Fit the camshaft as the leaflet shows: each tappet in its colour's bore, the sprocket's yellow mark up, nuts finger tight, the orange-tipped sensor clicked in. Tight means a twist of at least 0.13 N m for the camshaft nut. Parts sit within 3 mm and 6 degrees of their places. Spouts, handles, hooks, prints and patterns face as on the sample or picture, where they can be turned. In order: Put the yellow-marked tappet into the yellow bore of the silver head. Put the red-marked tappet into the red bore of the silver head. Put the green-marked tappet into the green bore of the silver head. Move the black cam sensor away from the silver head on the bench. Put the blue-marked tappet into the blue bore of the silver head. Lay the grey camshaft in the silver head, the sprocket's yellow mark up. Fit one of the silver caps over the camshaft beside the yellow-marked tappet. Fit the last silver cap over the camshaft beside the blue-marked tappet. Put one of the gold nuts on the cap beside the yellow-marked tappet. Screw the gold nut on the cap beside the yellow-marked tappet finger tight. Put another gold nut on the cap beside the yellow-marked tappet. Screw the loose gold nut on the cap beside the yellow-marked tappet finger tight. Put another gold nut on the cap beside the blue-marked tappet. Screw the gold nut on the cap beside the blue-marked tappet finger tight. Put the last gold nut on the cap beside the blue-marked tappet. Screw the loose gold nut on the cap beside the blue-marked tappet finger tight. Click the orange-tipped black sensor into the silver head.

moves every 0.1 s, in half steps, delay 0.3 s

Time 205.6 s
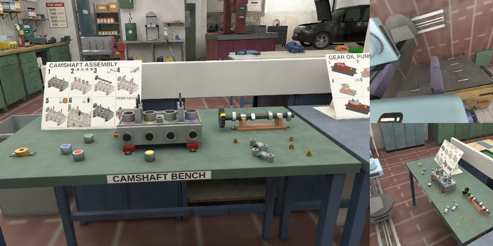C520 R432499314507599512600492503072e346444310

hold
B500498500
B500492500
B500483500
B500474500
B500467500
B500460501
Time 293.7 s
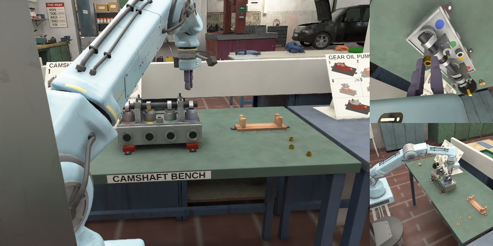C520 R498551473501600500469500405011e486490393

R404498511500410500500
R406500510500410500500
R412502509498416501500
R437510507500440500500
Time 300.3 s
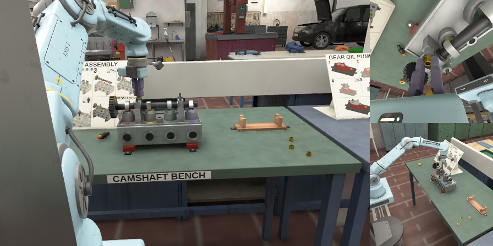C520 R458558478500600498584499446011e436494401

R506500499500470500500e498502501
R506498504500436500500
R501500508500414500500
R501500508501404502500
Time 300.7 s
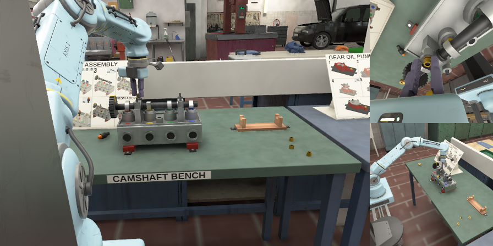C520 R459558478500600498584499446020e436494401

R499500507501398502500
R499500507501396502500
R497500508501398502500
R495500509501396502500
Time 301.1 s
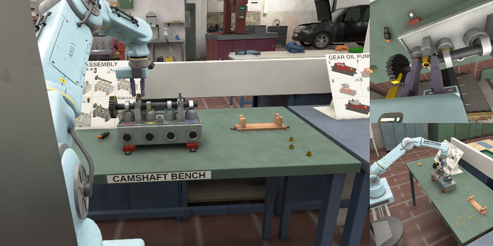C520 R459558479500600498600500502020e439494402

R494500505500398500500
R493500503500398500500
R490498502501396502500
R492498501501396502500
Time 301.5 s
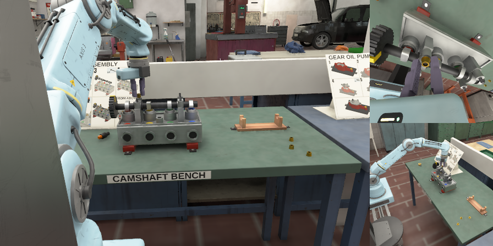C520 R459558481500600499568501573020e445493402

R493500499500398500500
R493500499500398500500
R492500497500396500500
R493500494501398502500
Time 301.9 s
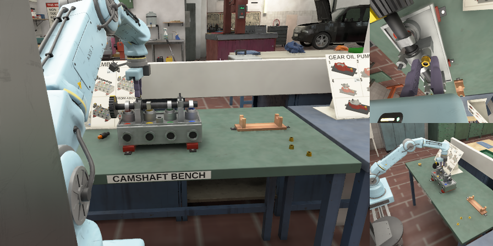C520 R457558482500600499497501600020e449493402

R495500494501398502500
R497500493500398500500
R497500493500396500500
R499500492501396502500
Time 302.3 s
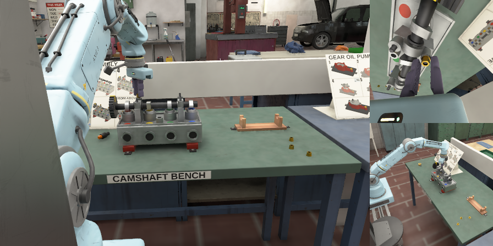C520 R456558481500600498434501575020e452492401

R502500490501398502500
R502500490500396500500
R503498492500396500500
R506500493501398502500
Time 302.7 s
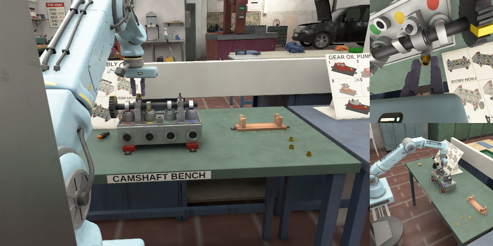C520 R455558479500600498400500498020e456490400

R506500495501398502500
R507500497501398502500
R507500497501398502500
R510500498501396502500
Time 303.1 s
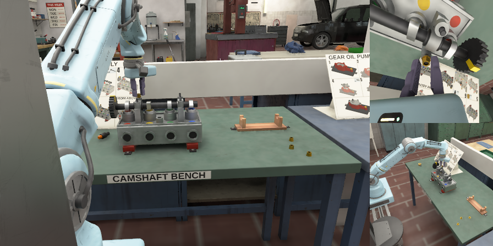C520 R455558478500600498425499434020e461488399

R509500500500398500500
R508500503500400500500
R508500503501402502500e528514503
R507500506501402502500e537520505
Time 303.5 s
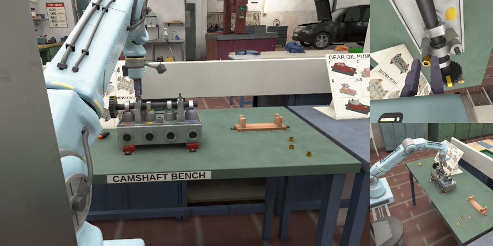C520 R457558477500600498502498400020e466489398

R507502506501414502500e540524506
R503500503500450500500e524516504
R501500502500484500500
R498500501
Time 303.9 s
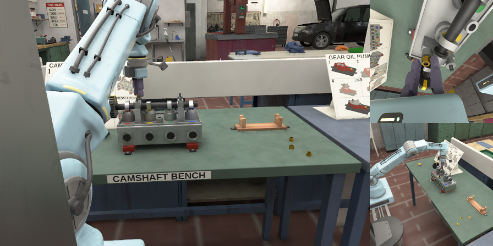C520 R459558477500600499570499429020e472492399

hold
R500498500500502500486
R495500502
R492502501500512500500
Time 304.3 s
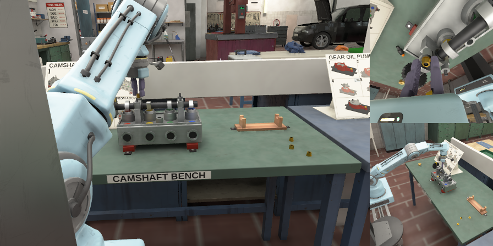C520 R459558478500600499584499446020e475494400

R495502498499548498500
R494502496499582498500
R494502496500598500500
R494502496500600500500
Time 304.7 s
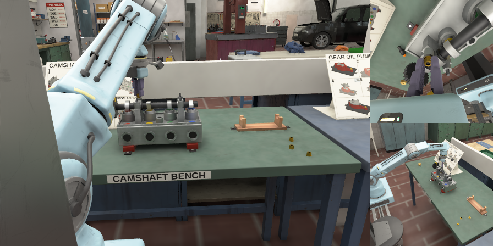C520 R458558479500600499583499445012e474494400

R492502497499600498500
R491502500497602499500e487500501
R492502501498604501500
R492502501500602500500
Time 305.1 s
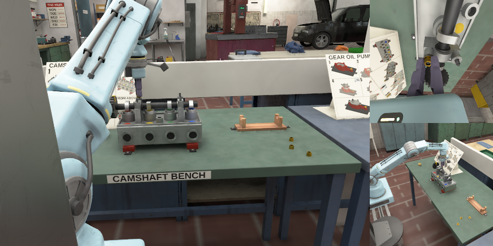C520 R458558478500600499528499404011e471492399

R493502503499602498500
R494502505499602498500
R494502507499602498500
R494502507500602500500
